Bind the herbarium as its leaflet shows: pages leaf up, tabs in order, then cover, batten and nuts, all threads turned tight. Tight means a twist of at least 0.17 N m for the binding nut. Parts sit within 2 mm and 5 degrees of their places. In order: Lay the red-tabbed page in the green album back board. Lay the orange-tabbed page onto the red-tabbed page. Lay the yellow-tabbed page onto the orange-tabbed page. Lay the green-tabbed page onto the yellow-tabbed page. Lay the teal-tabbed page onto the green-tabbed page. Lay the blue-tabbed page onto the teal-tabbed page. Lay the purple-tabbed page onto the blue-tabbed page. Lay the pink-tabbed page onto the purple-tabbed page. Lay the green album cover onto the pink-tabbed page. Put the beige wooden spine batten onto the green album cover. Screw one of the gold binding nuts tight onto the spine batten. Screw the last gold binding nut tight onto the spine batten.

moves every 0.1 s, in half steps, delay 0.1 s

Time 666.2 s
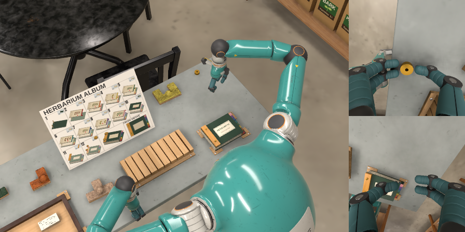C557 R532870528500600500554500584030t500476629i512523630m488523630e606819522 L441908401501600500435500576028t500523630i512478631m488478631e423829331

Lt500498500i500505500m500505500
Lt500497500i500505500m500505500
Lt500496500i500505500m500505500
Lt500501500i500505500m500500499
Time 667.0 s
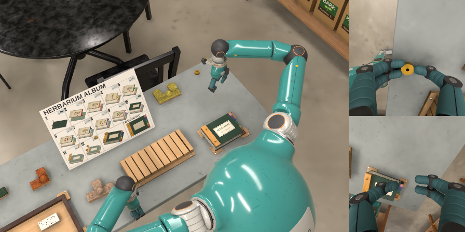C557 R532870528500600500554500584030t500476629i512523630m488523630e606819522 L441908401501600500435500576018t500521630i512488631m488484630e423829331

Li500503498
Lm500505498
Li500504498
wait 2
L500490500
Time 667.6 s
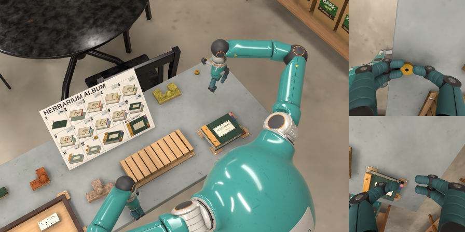C557 R532870528500600500554500584030t500476629i512523630m488523630e606819522 L441908401501600500435500576016t500519629i512487631m488484630e423829331

L500474500
L500458500
L502446500
L504428502
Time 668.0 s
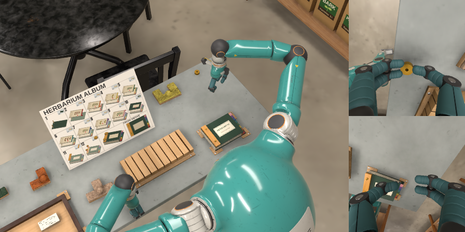C557 R532870528500600500554500584030t500476629i512523630m488523630e606819522 L441902401501600500435500576016t500519629i512487631m488484631e423826330

L509416509498498500500
L530428528498494502500m500506497
L555450548500488500500t500494498i500505497m500507497e470524570
L570474560500486500500e462542600
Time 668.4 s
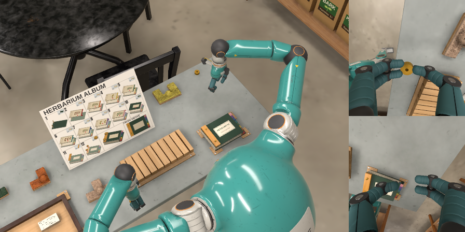C557 R532870528500600500554500584030t500476629i512523630m488523630e606819522 L445886404500600500433500574016t500519629i512487631m488484631e423821332

L576492565500484500500t500493497i500506497m500508496e467550620
L578500567500482500500
L580502569500482498500
L580500569502484498500
